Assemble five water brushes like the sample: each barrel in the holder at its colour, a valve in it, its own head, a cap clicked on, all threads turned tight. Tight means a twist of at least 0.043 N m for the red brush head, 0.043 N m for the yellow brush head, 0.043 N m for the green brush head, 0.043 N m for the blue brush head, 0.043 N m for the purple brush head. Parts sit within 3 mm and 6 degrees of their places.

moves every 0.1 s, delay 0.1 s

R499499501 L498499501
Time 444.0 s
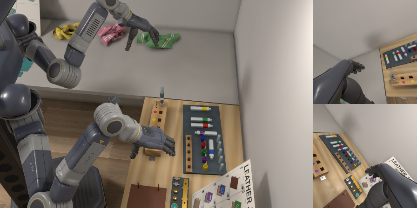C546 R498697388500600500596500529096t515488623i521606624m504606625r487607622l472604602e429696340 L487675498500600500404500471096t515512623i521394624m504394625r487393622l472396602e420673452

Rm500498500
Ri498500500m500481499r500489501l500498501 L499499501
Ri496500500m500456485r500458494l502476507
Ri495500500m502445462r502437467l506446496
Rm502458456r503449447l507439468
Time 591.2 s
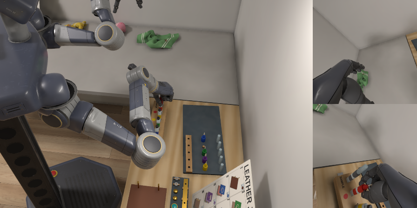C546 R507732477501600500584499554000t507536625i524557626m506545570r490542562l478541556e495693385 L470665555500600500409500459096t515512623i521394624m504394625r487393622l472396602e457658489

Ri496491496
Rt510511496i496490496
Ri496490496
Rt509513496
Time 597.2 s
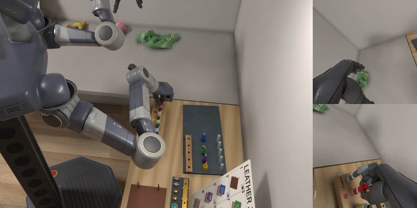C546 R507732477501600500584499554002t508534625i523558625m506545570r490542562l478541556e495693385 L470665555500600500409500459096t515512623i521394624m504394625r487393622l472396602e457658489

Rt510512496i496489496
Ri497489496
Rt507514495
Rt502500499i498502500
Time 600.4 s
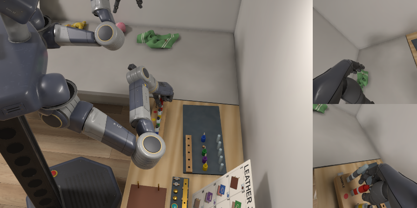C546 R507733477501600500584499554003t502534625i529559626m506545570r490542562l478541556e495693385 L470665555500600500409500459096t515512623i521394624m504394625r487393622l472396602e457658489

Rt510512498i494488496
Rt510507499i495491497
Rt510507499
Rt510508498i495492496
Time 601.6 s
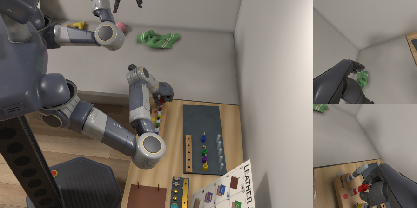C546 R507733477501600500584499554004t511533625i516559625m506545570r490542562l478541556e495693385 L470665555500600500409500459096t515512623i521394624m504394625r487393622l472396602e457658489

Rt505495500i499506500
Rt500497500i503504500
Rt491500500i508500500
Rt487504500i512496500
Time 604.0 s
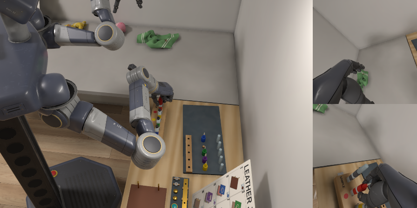C546 R507733477501600500584499554011t516529624i515564626m506545570r490542562l478541556e495693385 L470665555500600500409500459096t515512623i521394624m504394625r487393622l472396602e457658489

hold
Ri499500500
Rt499500500i500501500m500500502r500500502l500499501
Rr500498504l501498503
Rm500500502
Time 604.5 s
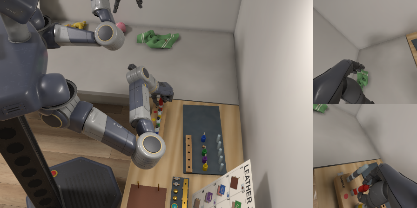C546 R507733477501600500584499554012t516528624i515565626m506545571r490541563l478540557e495693385 L470665555500600500409500459096t515512623i521394624m504394625r487393622l472396602e457658489

Rm500500502r500500502l501499502
Rt500498500i500502500r500500501l500500501
Rm500499501
Rm500499501
R499494500e502493501
R499487500
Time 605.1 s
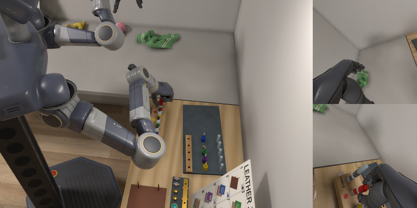C546 R507733477501600500584499554014t515526624i515567626m506544574r490540567l479539559e495693385 L470665555500600500409500459096t515512623i521394624m504394625r487393622l472396602e457658489

R500480499
R501476496
R510483484500499500500
R519496468e487499466
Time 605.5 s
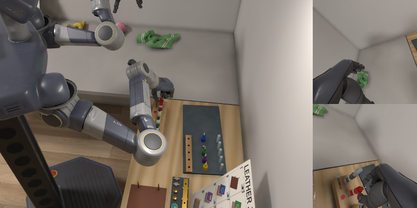C546 R508725476501600500584499554014t515526624i515567626m506544574r490540567l479539559e496689385 L470665555500600500409500459096t515512623i521394624m504394625r487393622l472396602e457658488

R525505459500499500500e480502457
R526508458e477504460
R526509458500499500500e475505464
R526509459500498500500
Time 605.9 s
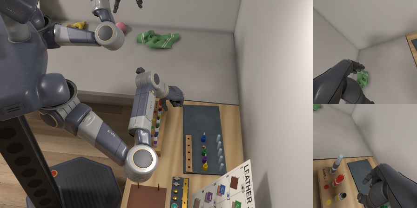C546 R518726460500600500583500555014t515526624i515567626m506544574r490540567l479539559e488689368 L470665555500600500409500459096t515512623i521394624m504394625r487393622l472396602e457658489

R525510459
R525511459499499500500
R525511459499498500500e480501481
R526511460e482500484
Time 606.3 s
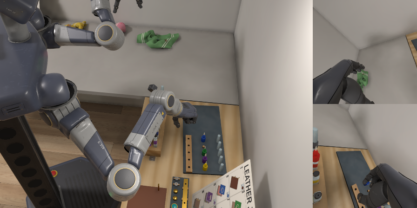C546 R529730442500600500582500557014t515526624i515567626m506544574r490540567l479539559e477692356 L470665555500600500409500459096t515512623i521394624m504394625r487393622l472396602e457658489

R526510459500499500500e484501487
R525511459500499500500e486503490
R525511460500498500500e489503493
R524511461e493502496
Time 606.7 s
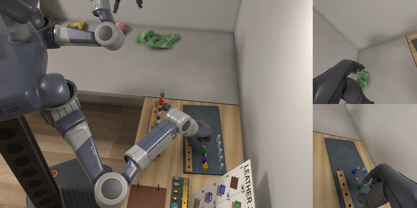C546 R541736424499600500581501559014t515526624i515567626m506544574r490540567l479539559e470692349 L470665555500600500409500459096t515512623i521394624m504394625r487393622l472396602e457658489

R520509468
R513506477
R506502489
hold
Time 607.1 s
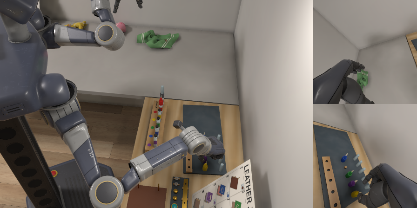C546 R550740410499600500580501560014t515526624i515567626m506544574r490540567l479539559e467693348 L470665555500600500409500459096t515512623i521394624m504394625r487393622l472396602e457658489

R499499501
hold
hold
R498504500
R496511500500500499500
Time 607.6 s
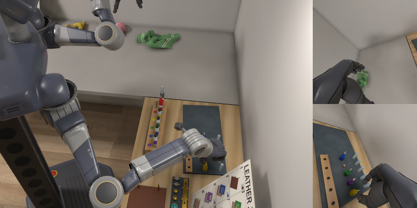C546 R551740409499600500580501560014t515526624i515567626m506544574r490540567l479539559e467694348 L470665555500600500409500459096t515512623i521394624m504394625r487393622l472396602e457658489

R496518500
R497522500
R498521500
R499518500e499506503
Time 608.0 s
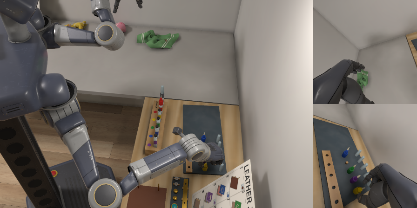C546 R550748409500600500580500560014t515526624i515567626m506544574r490540567l479539559e465698349 L470665555500600500409500459096t515512623i521394624m504394625r487393622l472396602e457658489

R499513500
R499508500
R499504500
hold
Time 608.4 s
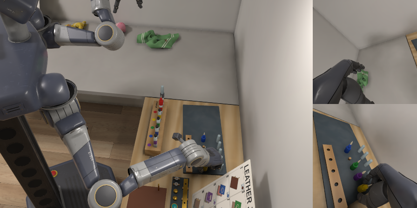C546 R550754409500600500580500560014t515526624i515567626m506544574r490540567l479539559e464700350 L470665555500600500409500459096t515512623i521394624m504394625r487393622l472396602e458658489

hold
Rt500503500i500497500
Rt500505500i500495500
Rt500505500i500495500
Rt500504500i500494500
